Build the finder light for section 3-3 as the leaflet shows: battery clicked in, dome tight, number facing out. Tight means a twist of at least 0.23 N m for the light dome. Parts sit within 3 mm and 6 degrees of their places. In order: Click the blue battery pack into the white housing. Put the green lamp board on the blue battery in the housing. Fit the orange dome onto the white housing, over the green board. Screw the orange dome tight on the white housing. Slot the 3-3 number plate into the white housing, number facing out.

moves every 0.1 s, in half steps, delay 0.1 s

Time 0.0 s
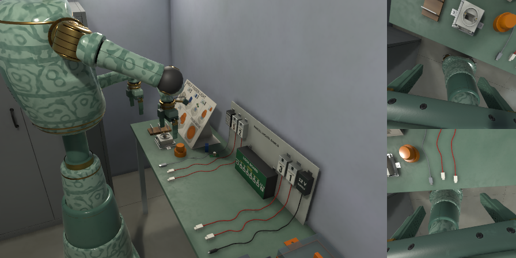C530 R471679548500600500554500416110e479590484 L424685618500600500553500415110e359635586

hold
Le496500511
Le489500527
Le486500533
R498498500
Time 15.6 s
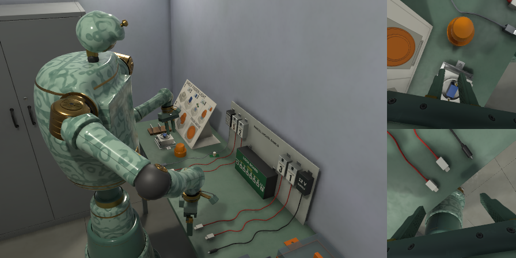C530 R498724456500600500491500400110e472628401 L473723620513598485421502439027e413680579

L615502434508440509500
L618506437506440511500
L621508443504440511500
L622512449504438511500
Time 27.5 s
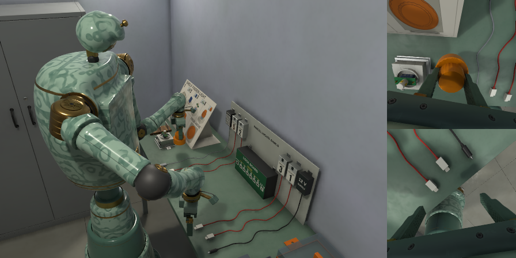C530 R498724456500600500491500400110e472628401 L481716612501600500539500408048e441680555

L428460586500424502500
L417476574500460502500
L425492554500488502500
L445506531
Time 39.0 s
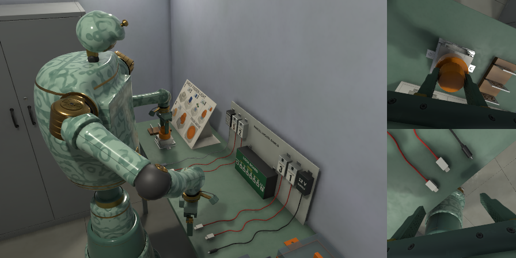C530 R498724456500600500491500400110e472628401 L460724630500600500461500592048e393666601

L497500505502556502500
hold
hold
L498500500500500500500
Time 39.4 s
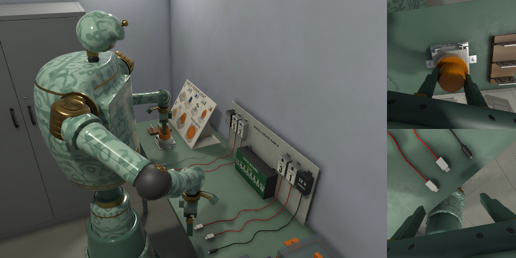C530 R498724456500600500491500400110e472628401 L460724630500600500496500600048e392663605

hold
hold
hold
L500500500500500500500
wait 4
L498500500500498500512
L496500503
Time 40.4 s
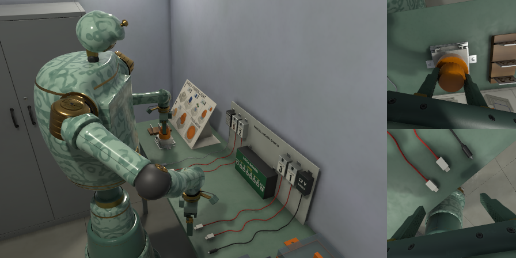C530 R498724456500600500491500400110e472628401 L460724630500600501496499600048e392663605

L497500505500498500500
hold
L500498502500478500500
L500498500500434502500e507514484
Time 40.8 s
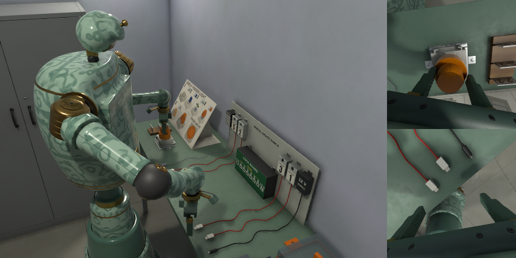C530 R498724456500600500491500400110e472628401 L459724630500600501494499600060e392663605

L500500498500398502500
L500500498500384500500e512528467
L500500498500384500500
L500500498500382500500e517528464
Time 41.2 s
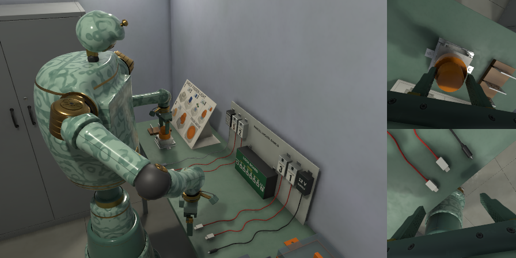C530 R498724456500600500491500400110e472628401 L460724630499600500437499578060e394666601

L500500500500382502500
L500500500500382502500e525528460
L500500500500384502500
L502500498500382502500e530528455
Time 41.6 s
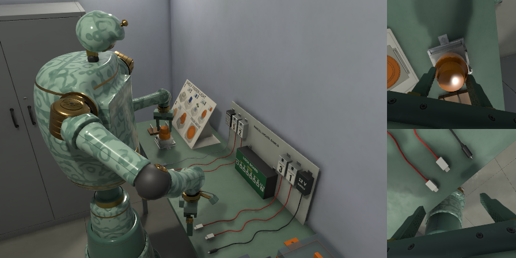C530 R498724456500600500491500400110e472628401 L460724630500600499400500492060e399674591

L502498500502384502500
L502498500502382502500e539526451
L500500500500382500500
L500500498500382500500e551522447
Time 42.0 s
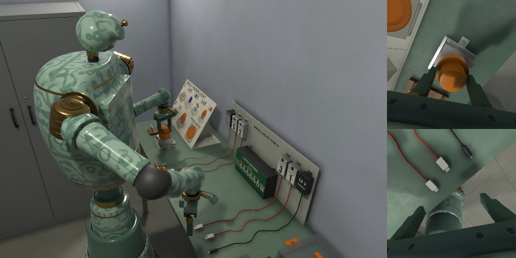C530 R498724456500600500491500400110e472628401 L460724630500600500441500420060e407679582

L500500500500384502500
L502500500500384502500
L500500500500384502500
L500498500500382502500
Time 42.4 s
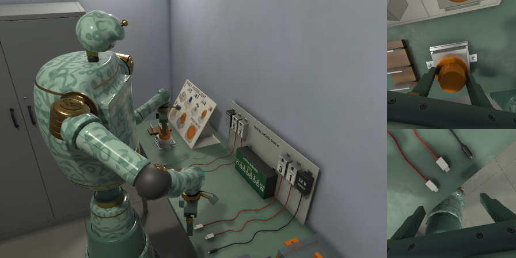C530 R498724456500600500491500400110e472628401 L460724630500600499522499403060e420682571

L500498500500386502500
L502500500500384502500
L500500500502384502500
L500500500502382502500
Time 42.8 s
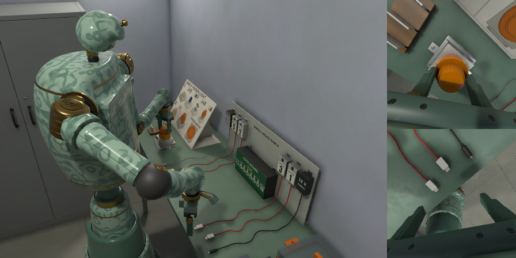C530 R498724456500600500491500400110e472628401 L460724630501600499588499453060e434682563

L500498502500384502500
L500498500500384500500
L500498500500384502500e558482482
L500498500500386502500
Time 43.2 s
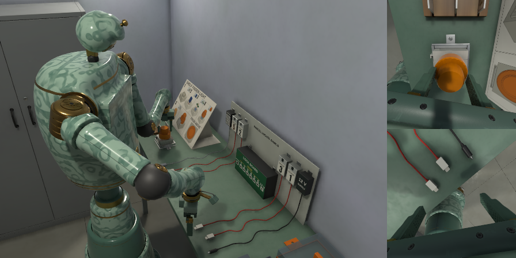C530 R498724456500600500491500400110e472628401 L460724630501600500593499537060e448678559

L500498500502406502500
L500500500502450500500
L498500500500488500500
hold
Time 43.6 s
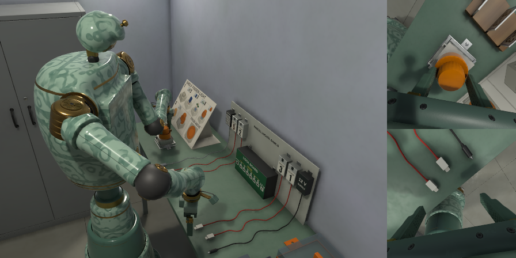C530 R498724456500600500491500400110e472628401 L460725630501600501561499579060e455675557

hold
L500498502500500500483
hold
hold
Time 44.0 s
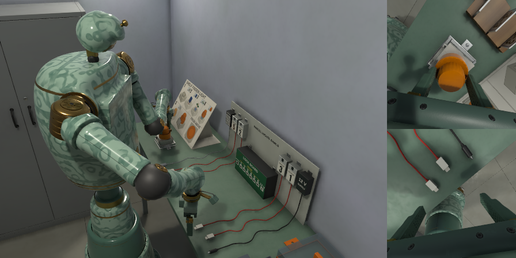C530 R498724456500600500491500400110e472628401 L459724630500600500561500579048e455675558

hold
L500500500500522500500
L500500500502566500500
L500500500500600500500e443524510
